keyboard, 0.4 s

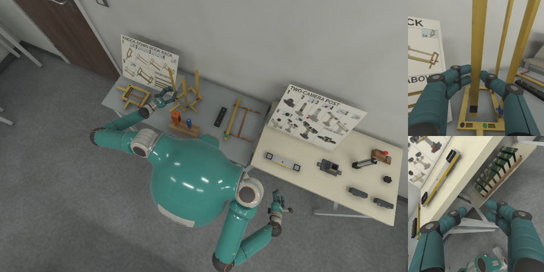R 443 1221 69, 39 58 71, 44 56 -70, 34, tips 0 -26 145, 12 25 146, -12 25 146. L -183 1134 700, 76 -1 65, 65 -1 -76, 11, tips 0 14 145, 12 -15 145, -12 -15 145. Base. Camera 1295, 1 94 33, 100 -1 0

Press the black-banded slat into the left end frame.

L> f6 x11
